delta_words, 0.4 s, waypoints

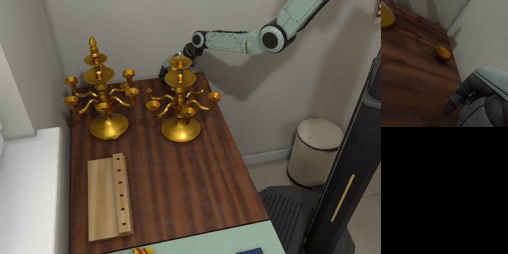R -73 971 1340, -1 100 1, -96 -1 29, 40, tips 19 16 149, 20 96 150, 8 53 89, -13 49 79. Base. Camera 1009, 0 68 74, 100 0 0

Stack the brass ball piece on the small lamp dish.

R down 16 tipaway 0 close 10t500507500i500493500m500500500r500500500 B500500500
